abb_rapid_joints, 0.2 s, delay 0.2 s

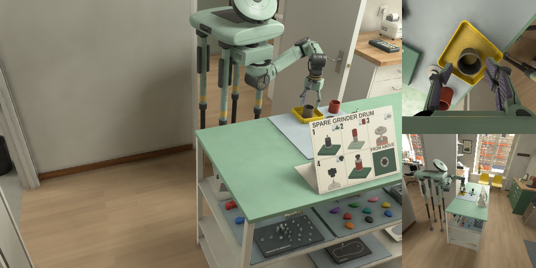R joints -94 108 65 129 -120 -97 -152, 523 126 975, 0 0 -100, -94 -34 0, 69. Torso joints 618. Base. Camera 1624 -1267 1891, -70 45 -55, 54 84 0
MoveAbsJ [-93.6,107.8,64.7,129.5,-119.7,-96.7,-151.8], vmax, fine, tool0;
g_MoveTo 68.9;
Set_torso [617.7];
Set_base [0.0,0.0,0.0];

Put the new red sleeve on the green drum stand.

MoveAbsJ [-96.5,106.3,65.3,120.5,-117.1,-101.6,-140.6], vmax, fine, tool0;
g_MoveTo 76.0;
Set_base [0.1,0.0,0.0];
